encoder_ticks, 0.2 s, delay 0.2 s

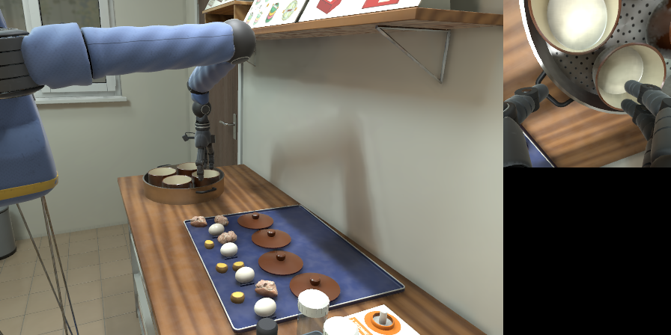R joints 98 13 -113 92 -67 5 127, 782 58 125, 4 2 -100, 75 67 5, 109, tips 0 -68 177, 15 63 178, -15 63 178. Torso joints 788. Base. Camera -81 -1188 599, 64 71 -29, 74 -67 2
3162,2192,764,3094,1287,2100,3498,109,0,-68,177,15,63,178,-15,63,178,788,0,0,2048

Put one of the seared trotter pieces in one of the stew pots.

3174,2307,753,3255,1313,2036,3532,82,0,-57,177,15,45,178,-15,45,178,787,0,0,2048
